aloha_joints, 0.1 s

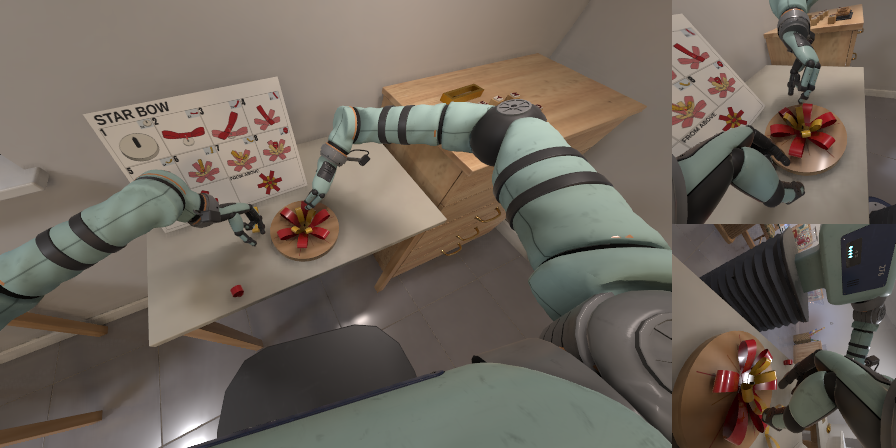R joints 87 43 -90 73 -55 80 22, 493 -50 98, 13 45 -88, -89 45 9, 18, tips 12 18 105, 13 60 106, 5 36 62. L joints 50 55 -48 115 95 -74 66, 418 88 96, -43 -31 -85, -84 48 25, 14, tips 12 -21 105, 13 -58 105, 5 -37 62. Torso joints 242. Base. Camera 133 -17 553, 51 -15 -84, -23 -97 3
[0.881, 0.952, -0.842, 2.014, 1.658, -1.292, 1.146, 0.17, 0.012, -0.021, 0.105, 0.013, -0.058, 0.105, 0.005, -0.037, 0.062, 1.510, 0.747, -1.578, 1.268, -0.965, 1.390, 0.389, 0.22, 0.012, 0.018, 0.105, 0.013, 0.060, 0.106, 0.005, 0.036, 0.062, 0.242, 0.000, 0.000, 0.000]

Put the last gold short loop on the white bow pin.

[0.829, 1.000, -0.812, 2.064, 1.698, -1.267, 0.958, 0.18, 0.013, -0.020, 0.105, 0.013, -0.058, 0.105, 0.005, -0.037, 0.061, 1.583, 0.703, -1.622, 1.357, -1.045, 1.272, 0.528, 0.22, 0.013, 0.018, 0.105, 0.012, 0.061, 0.106, 0.005, 0.037, 0.062, 0.242, 0.000, 0.000, 0.000]
